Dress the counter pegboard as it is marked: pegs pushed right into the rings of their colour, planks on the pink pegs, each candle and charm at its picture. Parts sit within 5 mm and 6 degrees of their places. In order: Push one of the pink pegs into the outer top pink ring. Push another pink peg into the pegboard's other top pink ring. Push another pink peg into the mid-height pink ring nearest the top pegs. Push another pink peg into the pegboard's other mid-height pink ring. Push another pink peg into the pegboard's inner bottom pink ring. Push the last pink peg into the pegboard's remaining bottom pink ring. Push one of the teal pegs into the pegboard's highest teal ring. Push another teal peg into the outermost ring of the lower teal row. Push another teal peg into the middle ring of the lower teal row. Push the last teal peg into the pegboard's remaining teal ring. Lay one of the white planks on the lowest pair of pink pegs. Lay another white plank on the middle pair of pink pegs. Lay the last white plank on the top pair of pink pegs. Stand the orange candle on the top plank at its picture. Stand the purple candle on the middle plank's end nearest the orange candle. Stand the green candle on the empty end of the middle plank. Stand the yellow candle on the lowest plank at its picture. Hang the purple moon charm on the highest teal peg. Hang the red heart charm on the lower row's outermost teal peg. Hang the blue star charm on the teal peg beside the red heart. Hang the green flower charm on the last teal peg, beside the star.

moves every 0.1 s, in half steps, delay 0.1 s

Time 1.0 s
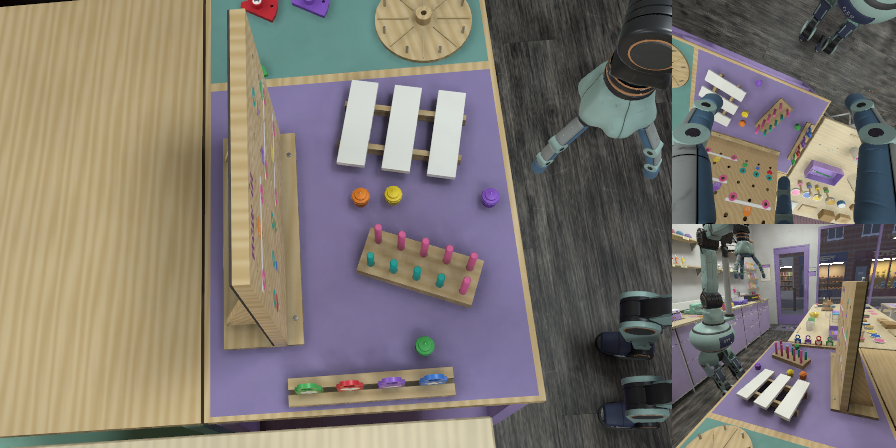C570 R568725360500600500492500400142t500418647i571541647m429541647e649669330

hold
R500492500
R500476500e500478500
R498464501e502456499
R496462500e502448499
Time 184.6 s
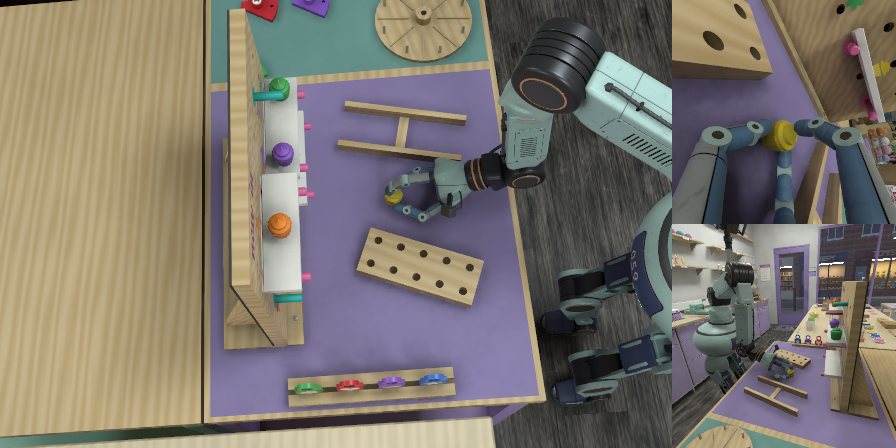C570 R506837390409541497476453585031t500476646i519511645m479512646e559725387

R496462502
R480442505
R462430509i496498499m508492496
R443424515
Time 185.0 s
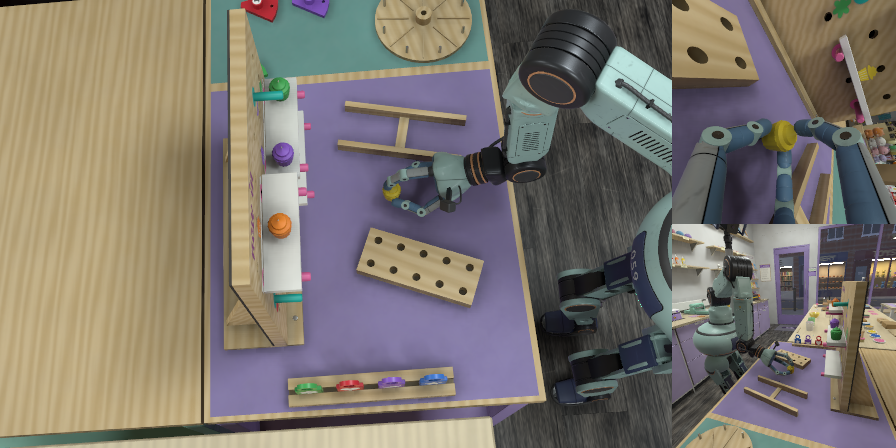C570 R503827391409541497476453585031t500476646i519511645m479512646e562714384

R431426523
R428424529
R430424530
R431430527
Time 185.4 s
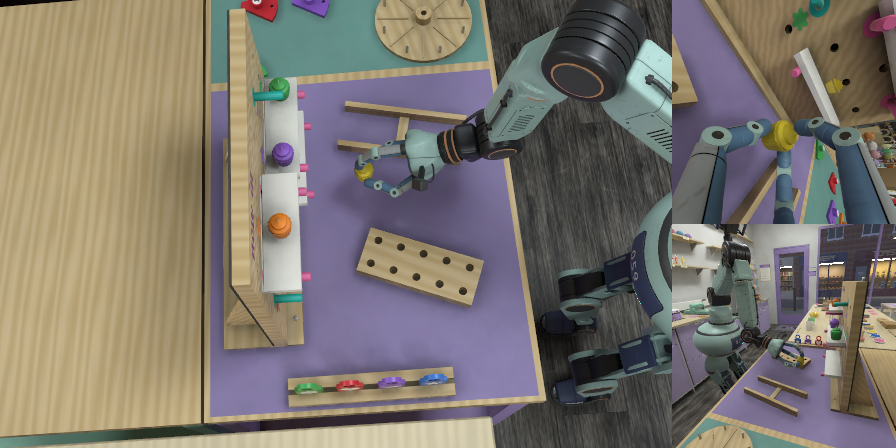C570 R490813395409541497476453585031t500476646i519511645m479512646e565704380

R437446520499502498500
R443464511
R458484504
R474496501
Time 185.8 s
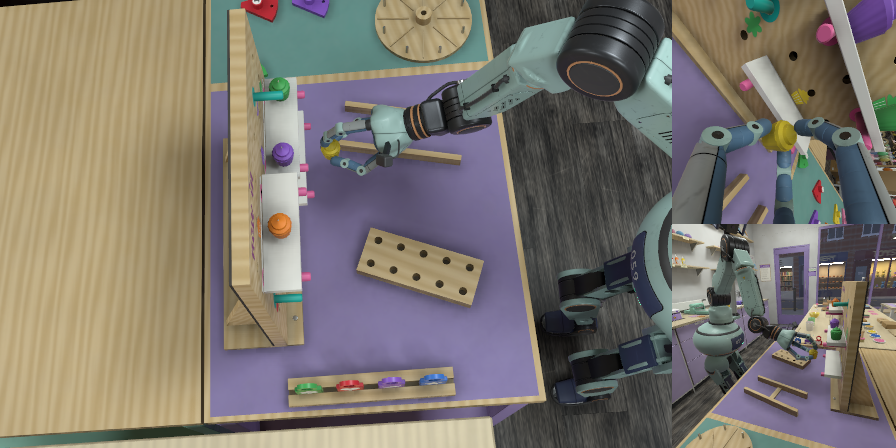C570 R476801399409541497476454585031t500476646i519511646m479512646e567699377

R488500499
hold
Ri496499498m508491495
hold
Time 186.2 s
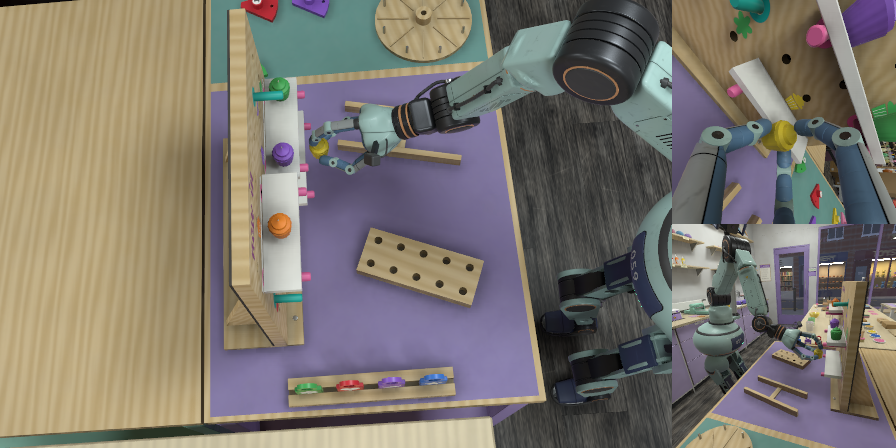C570 R472800400409541497476454585031t500476646i519511646m479512646e566700376

hold
R500500500
hold
Rt500508497i498499500
hold
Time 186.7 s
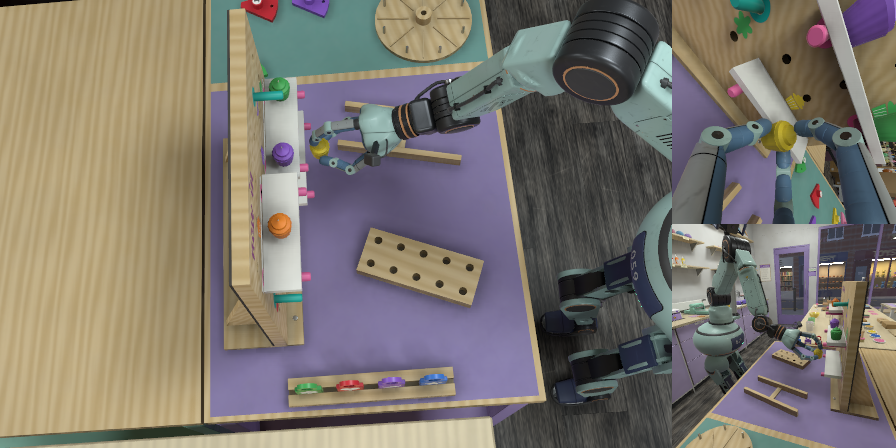C570 R472800400409541497476454585031t500475646i519511645m479511646e566700376

R498500501
R482502499
R466504498
R457504498
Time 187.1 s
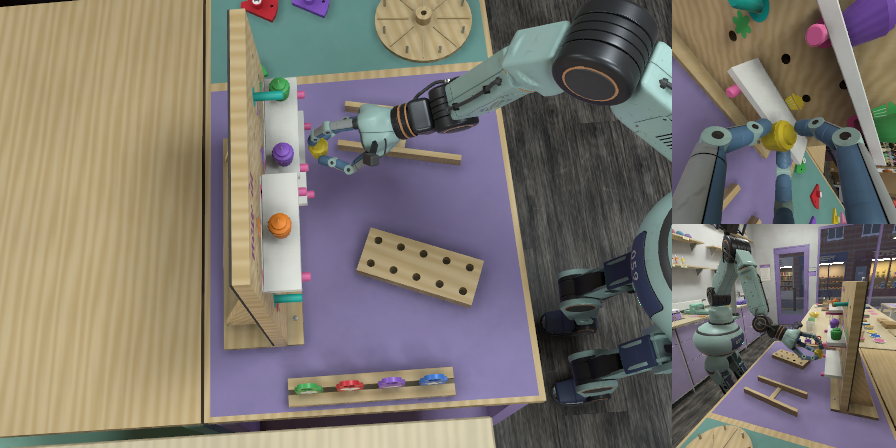C570 R471800400409541497476454585031t500475646i519511646m479511646e566701376

R453502499
R455506499499498498500
R462508498
R478506499
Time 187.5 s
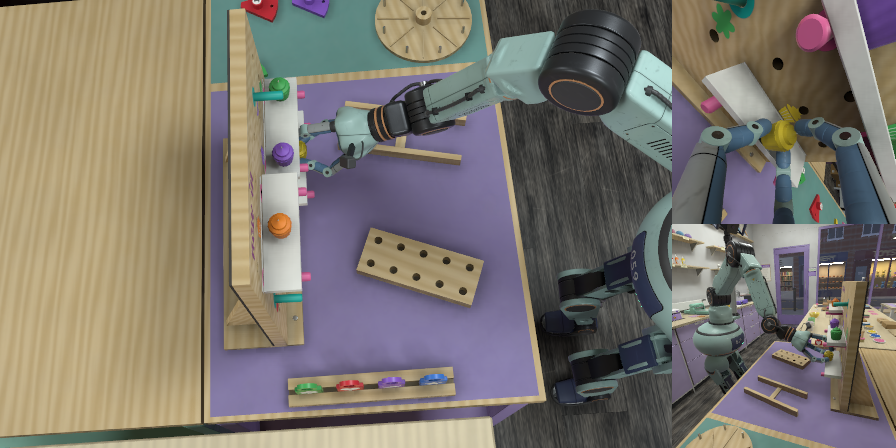C570 R460802399409542496475454585031t500475646i519511646m479511646e561707375

R494504501
hold
hold
hold
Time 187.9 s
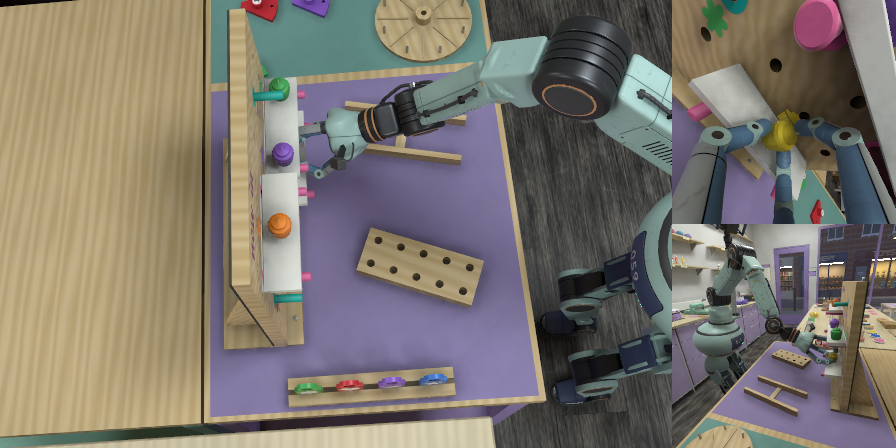C570 R458802399409542496475454585031t500475646i519511646m479511646e561708375

Rt500504498i499499499m504496498
Rt500500501i499500500m500500501
Rt500498500i502501500m498501500
Rt500496500i504502500m496502500
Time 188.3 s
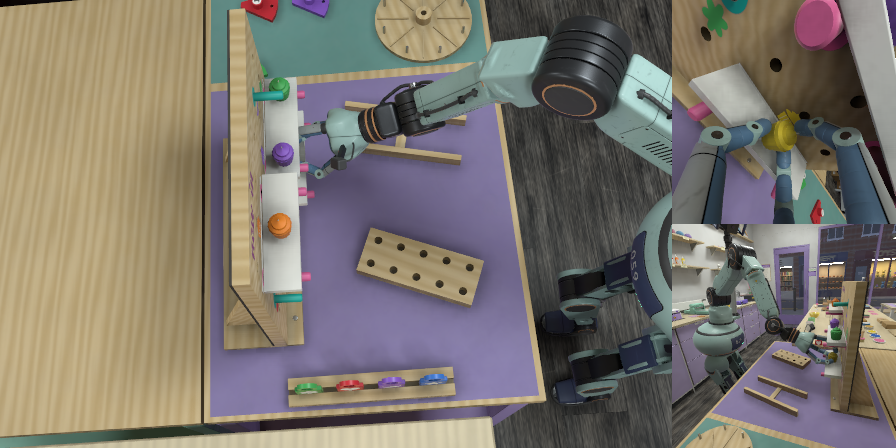C570 R458802399409542496475454585033t500474647i519511646m478512647e561708375

Rt500496499i504503500m496502499
R498500501i504503500
Rt500498500i504502501m498501500
R500500500i503502501
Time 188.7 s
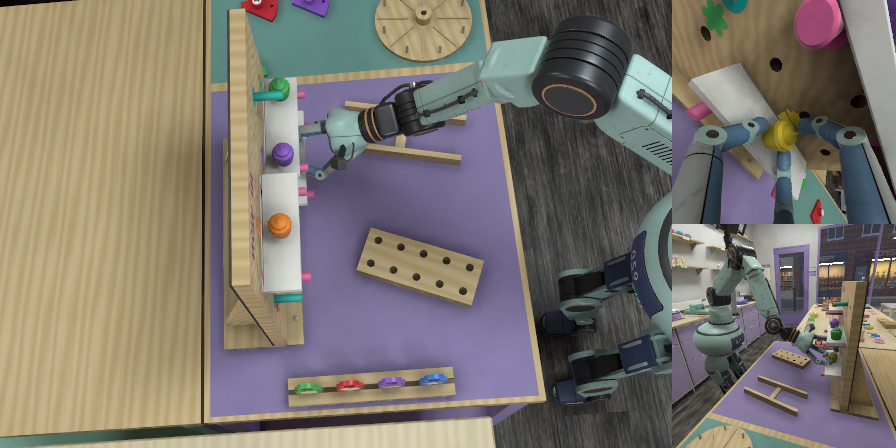C570 R458803399409542496475454585041t500471646i523514646m475514646e561708375

Rm499501501
hold
Rt500499500i501500500
Ri501500500
hold
R513500500
R536498501
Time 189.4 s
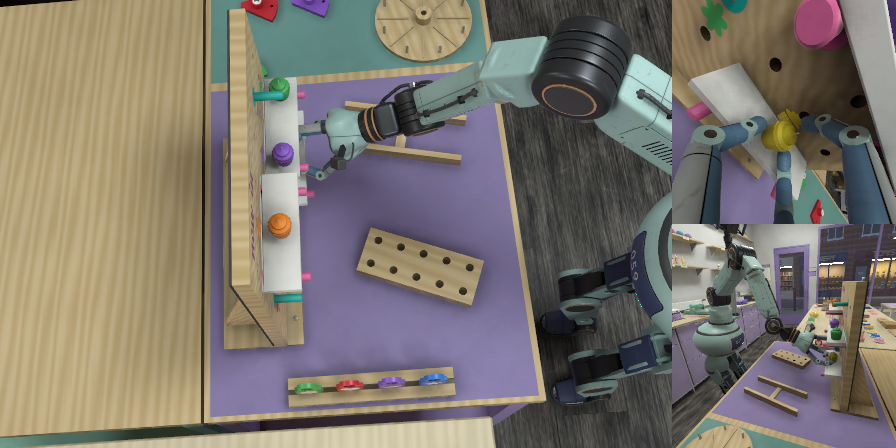C570 R459803399409542496475454585046t500469646i527515647m473516647e561707376

R555498501498494501500t500498501i502501500m498501500
R566500494496482502500
R561508480494468505500t500498500
R550516459493456508500
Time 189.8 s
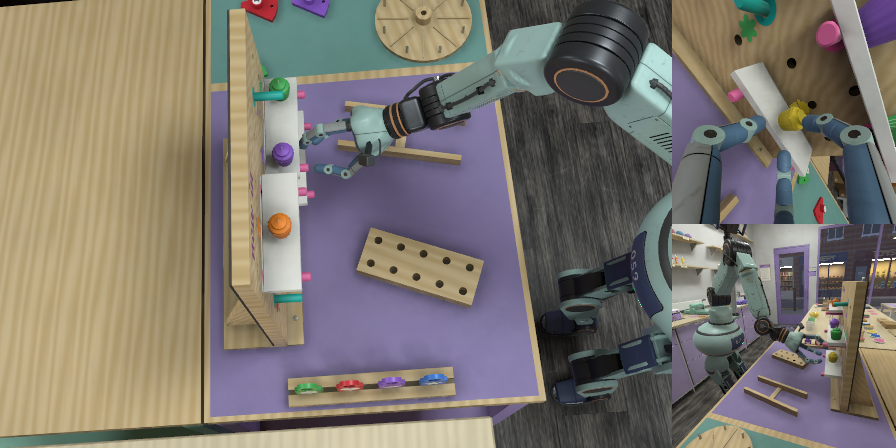C570 R472803397410540484466455583049t500467647i528516647m472516647e565704380

R538524443490450507500
R530526431490448507500
R525524425490448507500
R524526418490448507500
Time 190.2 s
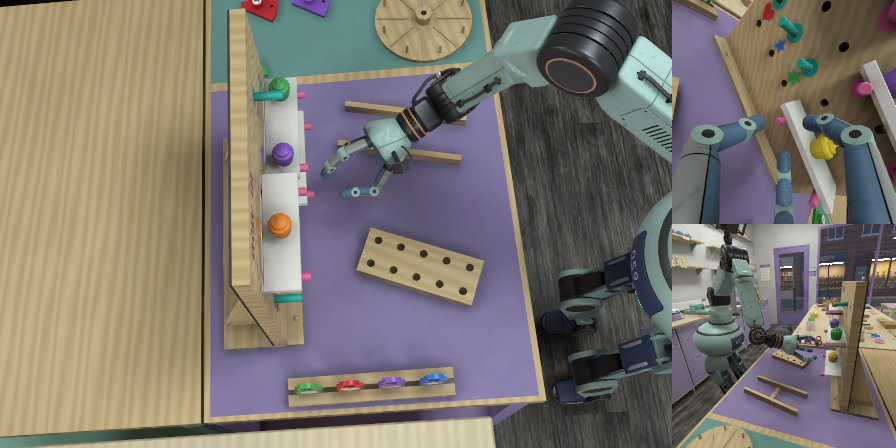C570 R478807384418534454443458570050t500467646i528516647m471517647e564710385

R524526414491448509500
R524524414491448509500
R524522409490448507500
R527522406490450507500
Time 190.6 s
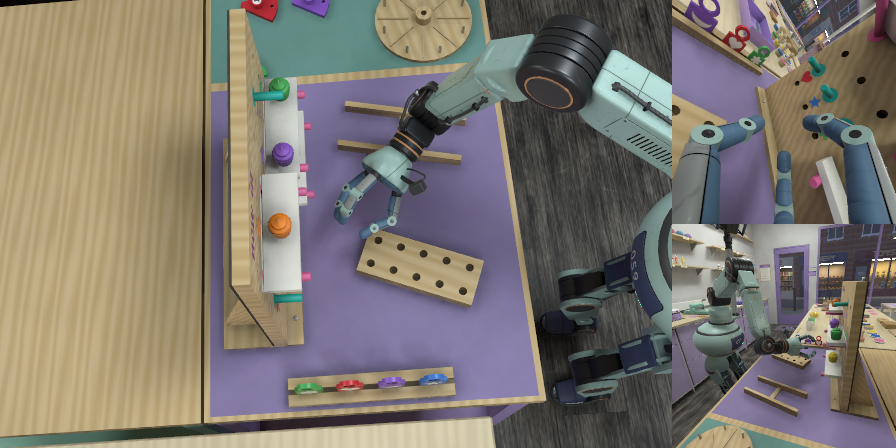C570 R484812365440526424423458547050t500467646i528516647m471517647e559721385

R531520400491450509500
R532518397491450509500
R532518393490452507500
R531520391492454506500
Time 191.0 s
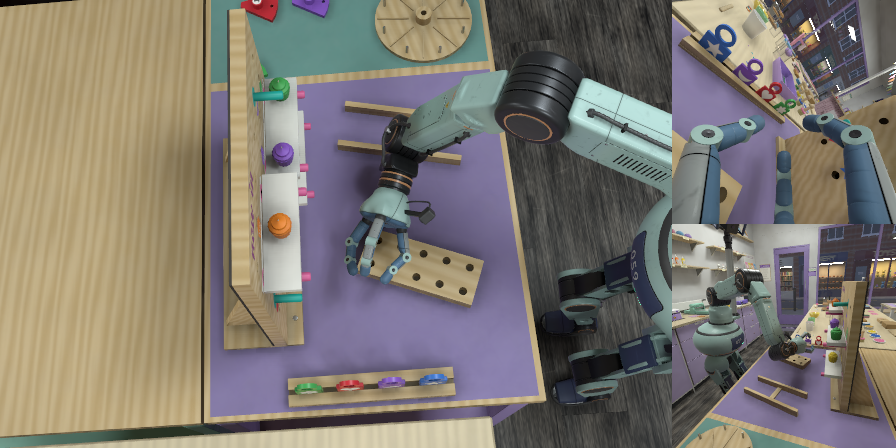C570 R492816342471517406413455519050t500467646i528516647m471517647e553732379

R529520392493458508500
R525518401494466505500
R518516415495472504500
R512514435497482503500
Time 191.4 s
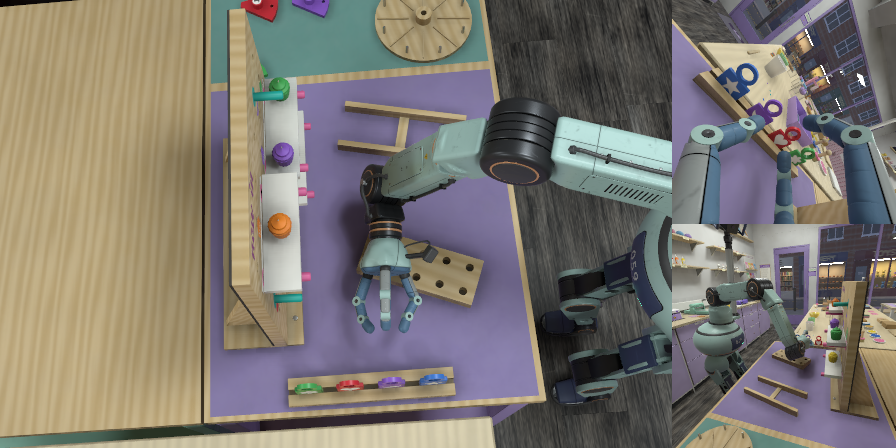C570 R499820317501511401413451493050t500467646i528516647m471517647e546743364

R506510460496490502500
R502504479
hold
hold
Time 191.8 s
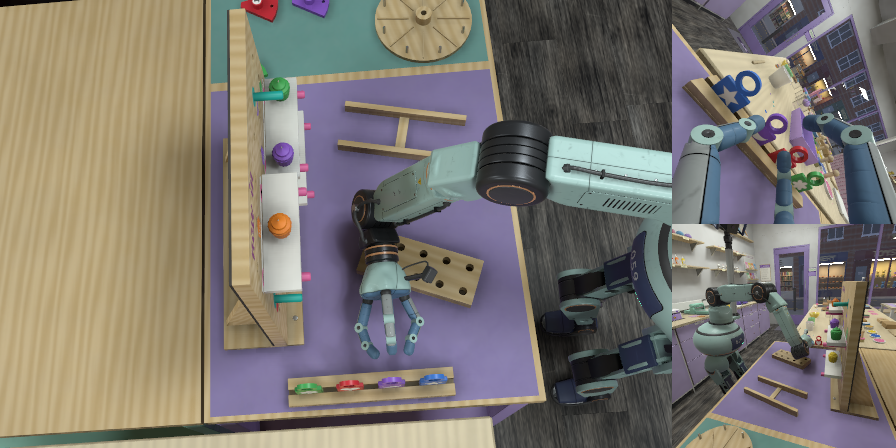C570 R499821311506510401414450490050t500467646i528516647m471517647e545745360

R500500500
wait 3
R500506485
R499512470
R498514463
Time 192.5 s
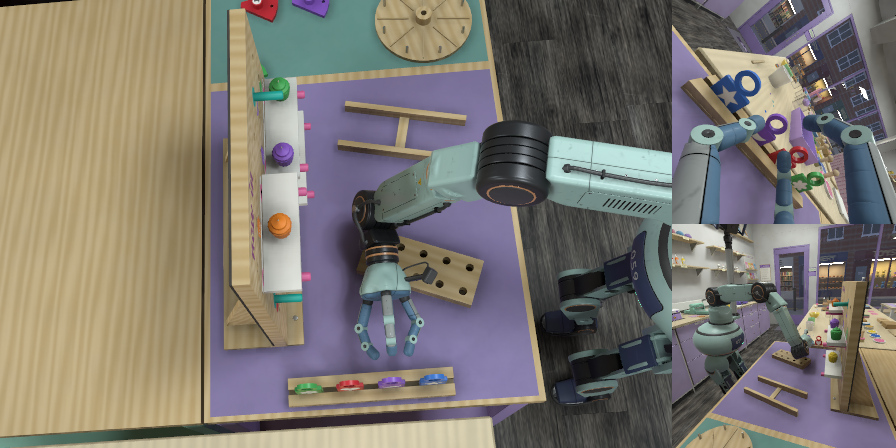C570 R499822310506510401414450490050t500467646i528516647m471517647e545746360

R500510462
R500506462500502500500
R502504466
R502502479
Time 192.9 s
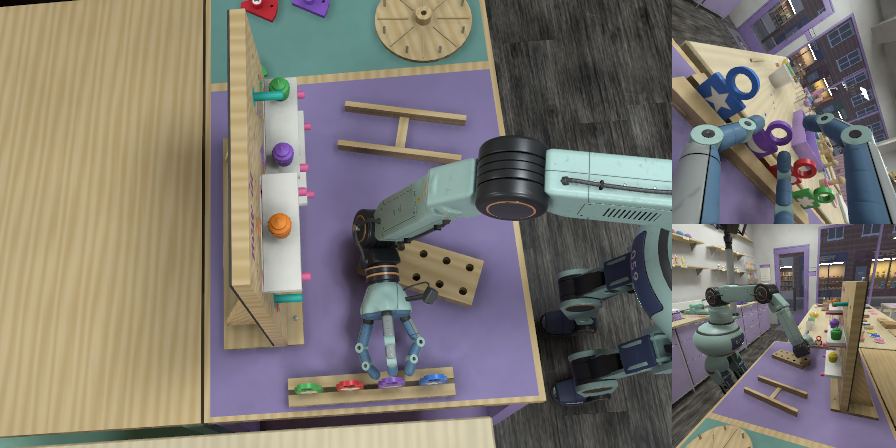C570 R499824301505510401414450491050t500467646i528516647m471517647e544747354

hold
hold
Rt500505500i495497500m506497500
Rt500511500i489494500m511494500
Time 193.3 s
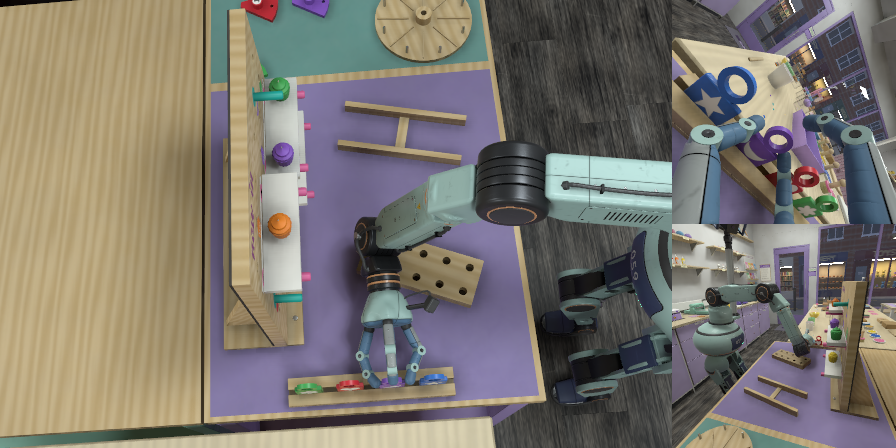C570 R499825299505510401414450491049t500468646i528516647m472516647e544747353

Rt500511500m511494500
Rt500511501i489494500m511493500
Rt500501499i498499499m503497498
Rt500504497i495497497m507493495
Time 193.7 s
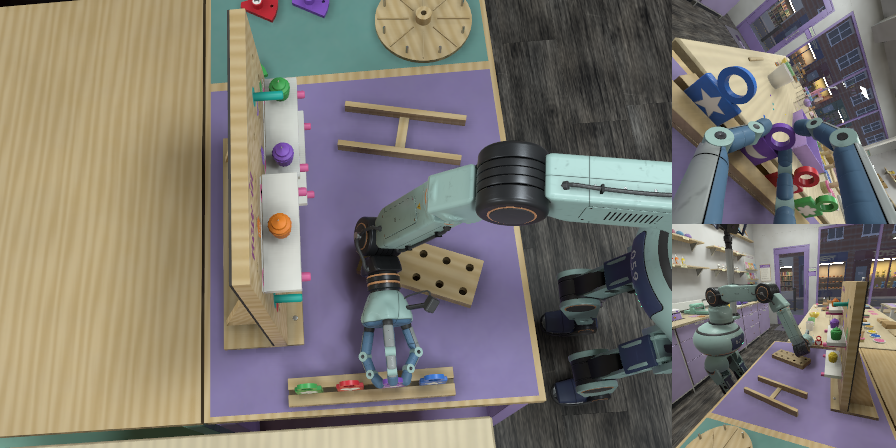C570 R499825299505510401414450491030t500476648i517510647m480513649e544747353

Rt500508495i492496494m512490492
Rt500505497i497499498m506494496
Rt500507497i498499498m506494496
Ri498498499m506493496
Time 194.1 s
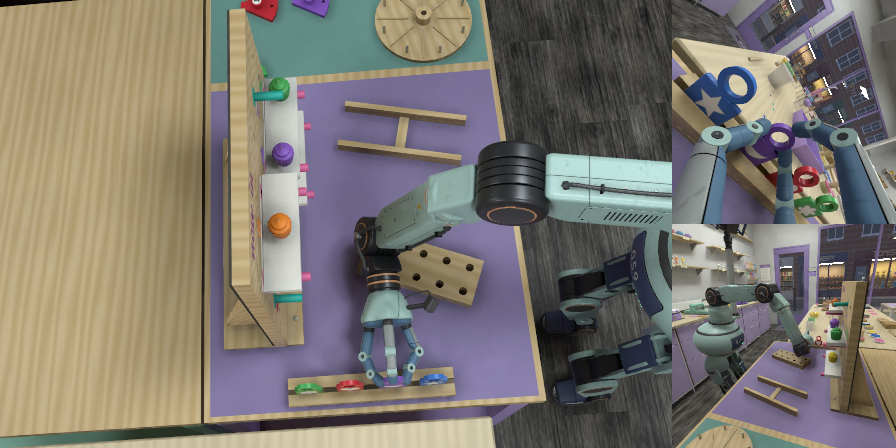C570 R499825299505510401414450491028t500475646i516510645m481512646e544747353

hold
hold
R500480500
R498456501500502500500
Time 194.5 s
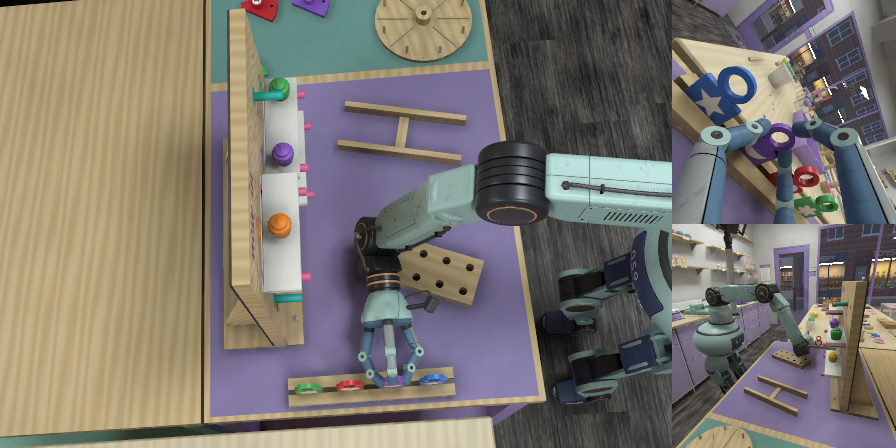C570 R499824299505510401414450491028t500475646i517510645m481512646e544747353

R497436508500512500500
R494424520500526500500
R489418543500538500500m505492497
R482416561500546500500
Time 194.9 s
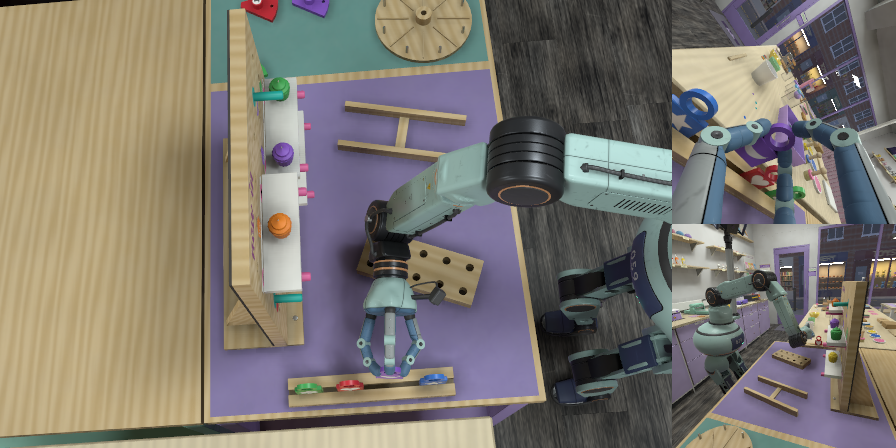C570 R497807304487510401413450507028t500475646i517510645m481512646e547726356

R478420576500550500500
R476430582500550500500
R476438586500550500500
R476442591501550502500
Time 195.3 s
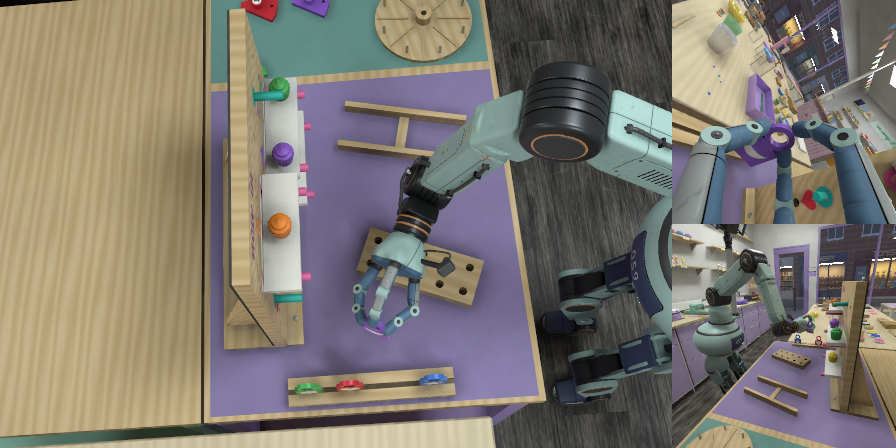C570 R492793320455510411421450535028t500475646i516509645m481512646e555711361

R476444597501550502500
R476444601500552500500t500509497i498497499m507491496
R478446600500550500500t500510496i496496498m508490495
R479448598501548502500t500511495i495495497m510489494
